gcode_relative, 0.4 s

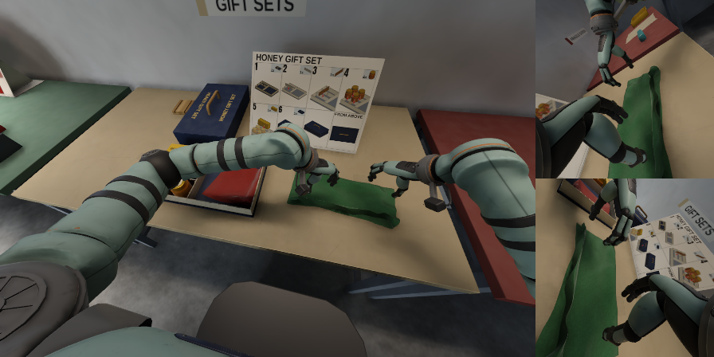R 492 -218 84, 5 -8 -100, 68 73 -3, 56, tips 13 5 104, 18 74 105, 3 74 105. L 458 -50 84, -3 -6 -100, -55 84 -3, 56, tips 12 -5 104, 18 -74 105, 3 -73 105. Base. Camera 163 17 511, 56 16 -82, 22 -97 -4

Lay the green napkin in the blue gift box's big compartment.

T1 G91 G1 X18.5 Y32.9 Z0.7 A1.5 B1.7 C16.0 S56.3
T2 G91 G1 X-1.5 Y-32.1 Z0.9 A1.2 B-0.9 C-16.0 S56.1
